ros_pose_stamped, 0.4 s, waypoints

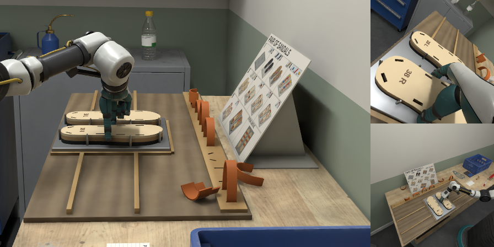R 646 -121 55, -2 1 -100, 65 76 -1, 90, tips 14 -4 125, 23 99 126, 6 103 125, -10 43 56, -22 42 51. Base. Camera -273 -1318 525, 68 68 -29, 71 -70 3
pose: {position: {x: 0.6456, y: -0.1208, z: 0.0547}, orientation: {x: -0.344, y: -0.939, z: 0.001, w: 0.012}}
gripper: {position: 0.0902}
thumb: {thumb_x: 0.0145, thumb_y: -0.0043, thumb_z: 0.1252}
index: {index_x: 0.0233, index_y: 0.0986, index_z: 0.1263}
middle: {middle_x: 0.0057, middle_y: 0.1032, middle_z: 0.1252}
ring: {ring_x: -0.0101, ring_y: 0.0425, ring_z: 0.0558}
little: {little_x: -0.0220, little_y: 0.0420, little_z: 0.0509}
base: {forward: 0.0000, left: 0.0000, turn_left: 0.000}

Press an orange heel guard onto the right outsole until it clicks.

pose: {position: {x: 0.6462, y: -0.1217, z: 0.0543}, orientation: {x: -0.344, y: -0.939, z: 0.001, w: 0.012}}
gripper: {position: 0.0960}
thumb: {thumb_x: 0.0154, thumb_y: -0.0100, thumb_z: 0.1241}
index: {index_x: 0.0235, index_y: 0.1041, index_z: 0.1252}
middle: {middle_x: 0.0057, middle_y: 0.1052, middle_z: 0.1252}
ring: {ring_x: -0.0101, ring_y: 0.0405, ring_z: 0.0633}
little: {little_x: -0.0208, little_y: 0.0396, little_z: 0.0562}
base: {forward: 0.0002, left: -0.0001, turn_left: 0.000}
